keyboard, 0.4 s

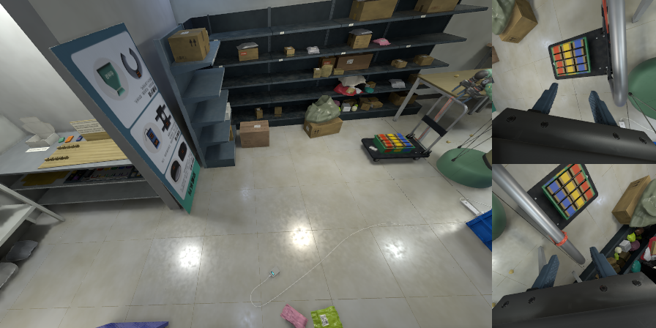R 2267 1076 1927, -36 91 19, -81 -41 43, 60. L 2174 1075 1750, -36 91 19, 81 41 -43, 60. Base. Camera 1937, -7 72 69, 100 9 0

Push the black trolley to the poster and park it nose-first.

B -40 -92 8.7
